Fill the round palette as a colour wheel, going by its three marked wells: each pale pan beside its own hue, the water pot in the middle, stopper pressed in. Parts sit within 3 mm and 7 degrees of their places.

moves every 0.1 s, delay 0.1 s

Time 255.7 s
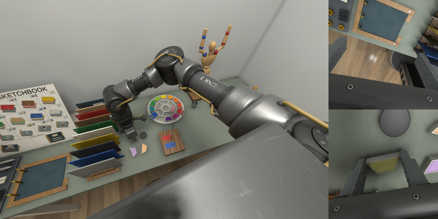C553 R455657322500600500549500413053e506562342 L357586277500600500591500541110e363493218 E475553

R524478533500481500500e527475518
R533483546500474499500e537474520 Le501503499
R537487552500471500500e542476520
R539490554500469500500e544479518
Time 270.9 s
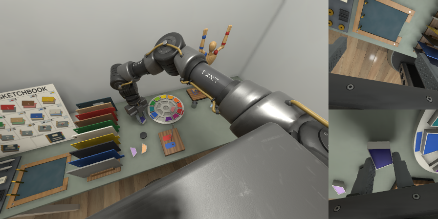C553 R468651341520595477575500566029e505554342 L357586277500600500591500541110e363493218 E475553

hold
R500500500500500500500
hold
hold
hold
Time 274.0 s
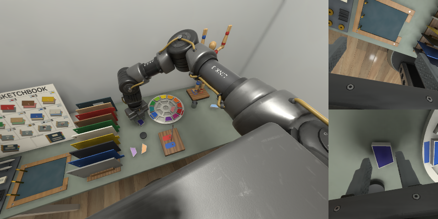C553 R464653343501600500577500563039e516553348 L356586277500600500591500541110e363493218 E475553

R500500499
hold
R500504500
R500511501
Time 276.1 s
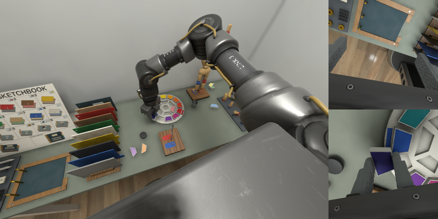C553 R484648346500600500550500586029e533545354 L356585277500600500591500541110e363493218 E475553

R526511505500486499500
R514511502500492499500
hold
hold
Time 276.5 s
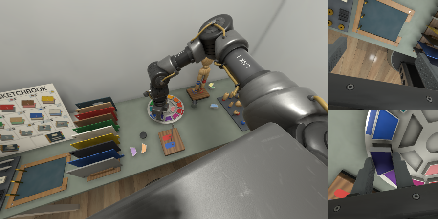C553 R494651348500600500534500594029e542546356 L356585277500600500591500541110e363493218 E475553

hold
R500505500
R500510501501501501500
R500513501
R500512501
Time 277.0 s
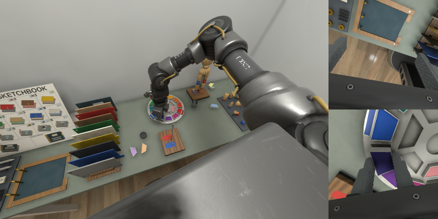C553 R494653348500600500534500594029e543547356 L356585277500600500591500541110e363493218 E475553

R500507500
R500504500
hold
hold
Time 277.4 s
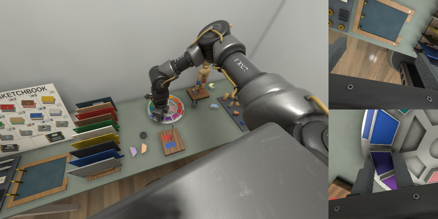C553 R494656349500600500535500594029e542549356 L356585277500600500591500541110e363493218 E475553

R500501500500500500510
R500501500500500500508e498497500
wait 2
R502496500500501500500
R505486500500503500500
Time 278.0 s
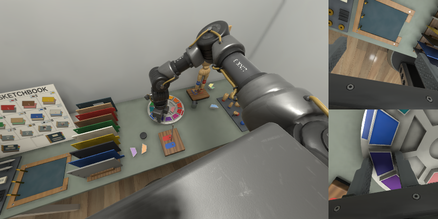C553 R494657349500600500535500594037e542550356 L356586277500600500591500541110e363493218 E475553

R517481499499511499528
R535483498498523498500
R551490498498533497500
R561494498498540497500
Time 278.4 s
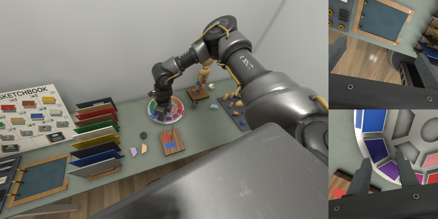C553 R500651348501600499548500588046e549546356 L357586277500600500591500541110e363493218 E475553

R565496497497543497500e562499496
R566496496496544497500
R564496496496543498500e574508486
R565495497496544498500
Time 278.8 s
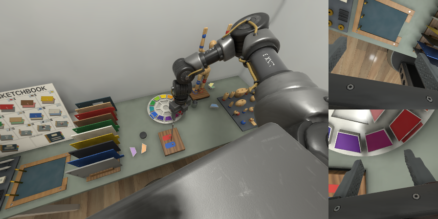C553 R523648347503600495586500551065e571544355 L357585277500600500591500541110e363492217 E475553

R566497497496544499500
R564498498496544499500
R560497503496544500500
R555497511496546501500
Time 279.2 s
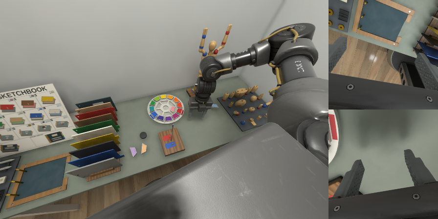C553 R548647346499599489600500495065e601548345 L356585277500600500591500541110e363493218 E475553

R549497522496547501500
R541497533496548502500e533501474
R533497543496548503500e518500483
R527497551497548503500
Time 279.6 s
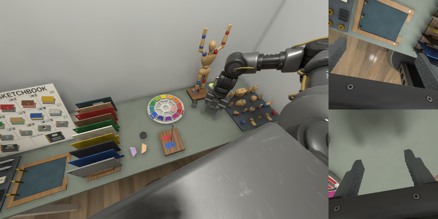C553 R567646353489599487578500438065e619550332 L356585277500600500591500541110e363493218 E475553

R523497557498547503500
R521497558499546504500
R521497559500546504500
R521497560500547504500
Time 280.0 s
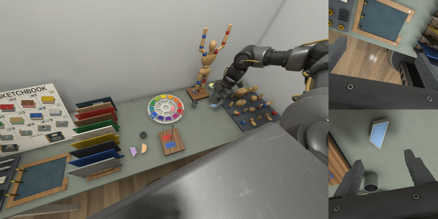C553 R576645371479597492534500406065e621550330 L357585277500600500591500541110e363493218 E475553

R521497562501546504500
R519498562501545504500
R515500562502539503500e475504519
R508502560502531502500e465507526
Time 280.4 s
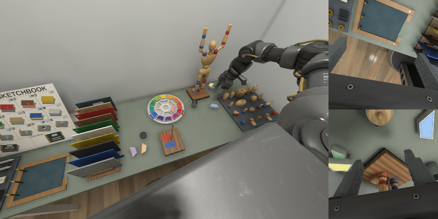C553 R585644396473596509467499406065e617553334 L356585277500600500591500541110e363493218 E475553

R500506550502518500500
R495511535501509500500
R494511520
R497507508
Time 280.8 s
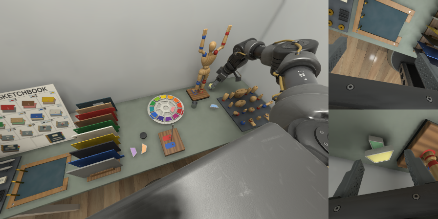C553 R587647415475595518440499420065e604557343 L356586277500600500591500541110e363493218 E475553

R499502502
hold
hold
R499507500
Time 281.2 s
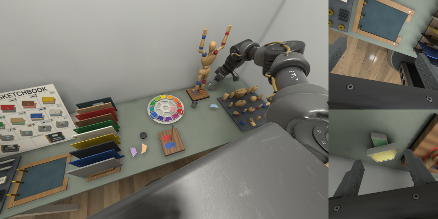C553 R587648417475595518440500420065e600559345 L356586277500600500591500541110e363493218 E475553

R500513499
R500514498500499500500
R500509499500499500485
hold
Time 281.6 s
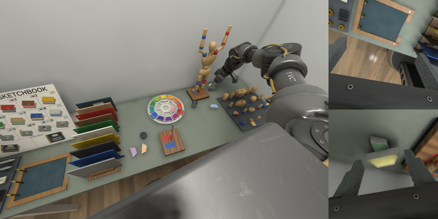C553 R587652417475595518440500420065e600561345 L356586277500600500591500541110e363493218 E475553

R500502500
hold
hold
hold
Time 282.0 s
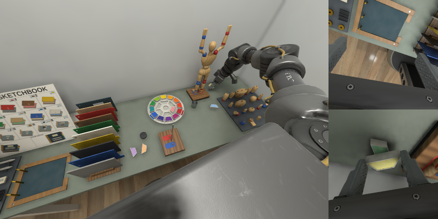C553 R587653417475595518441500420053e599562346 L356586277500600500591500541110e363493218 E475553

R500499500500500500496
R500495500
R500490499
R500482498
R501478494
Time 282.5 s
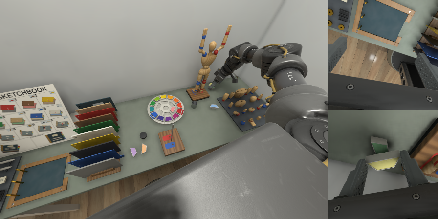C553 R586651417475595518441500420053e600561345 L356586277500600500591500541110e363493218 E475553

R503478480500498500500
R504484464500495500500
R497492449500487500500
R486500443500479501500
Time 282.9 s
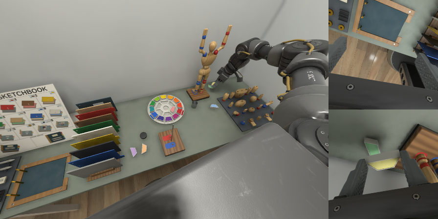C553 R588644408475595518444501417053e610555339 L357586277500600500591500541110e363493218 E475553

R476505441499472501500
R472508443499470500500e518497484
R470509445499469500500e511497490
R470509444499468500500
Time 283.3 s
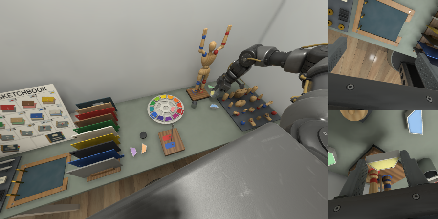C553 R579645387470595508476501403053e622553330 L356586277500600500591500541110e363493218 E475553

R470509444499468500500
R472509445499469500500
R474510449499471500500
R477511455499474501500
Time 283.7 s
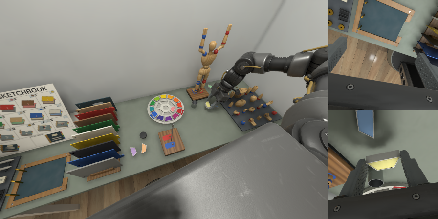C553 R568648366470595495516500401053e624553328 L356585277500600500591500541110e363493218 E475553

R483512468500481501500
R489512479500488501500
R495508490500494500500
hold
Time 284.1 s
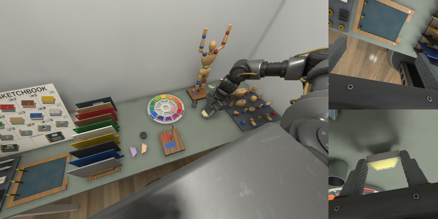C553 R562653354471595488539500408053e623555329 L356585277500600500591500541110e363493218 E475553

hold
hold
R500504500
R500509500
R501511500
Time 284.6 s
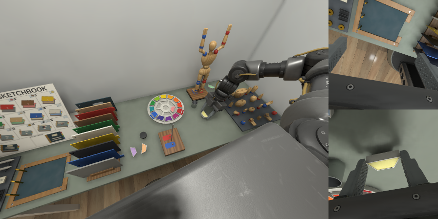C553 R561653354472595488540500408053e622555329 L356585277500600500591500541110e363493218 E475553

R501509500
hold
hold
R500501500
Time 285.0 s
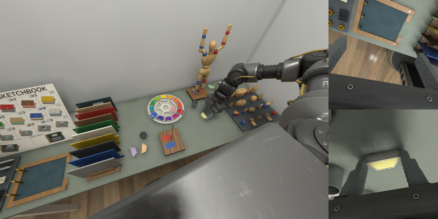C553 R562657354472595488540500408053e622557330 L356585277500600500591500541110e363493218 E475553

hold
hold
R500501500500500500510
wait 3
R500495500500501500500
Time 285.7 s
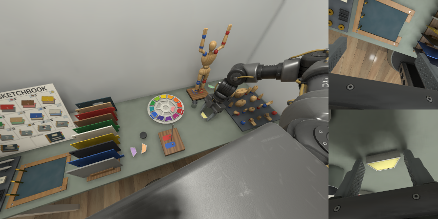C553 R561657354472595488540500408063e621557330 L356585277500600500591500541110e363493218 E475553

R500486500500503499500e503493498
R499481501501512498500e507490494
R498484501501524495500
R498491501501536493500
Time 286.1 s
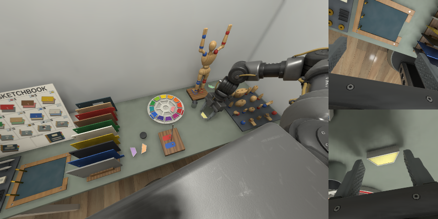C553 R561653354472595490535500406063e623555329 L356585277500600500591500541110e363493218 E475553

R498495501501543491500
R499498501500547491471
R499499500498547491500
R499500499496548491500e482496518
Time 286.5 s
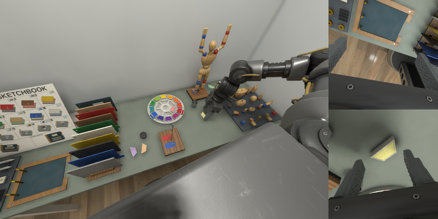C553 R561650355481598503483500401063e623554328 L356585277500600500591500541110e363493218 E475553

R498500498495547492500
R498500499494546493500
R498501498494543494500
R499504498494535495500
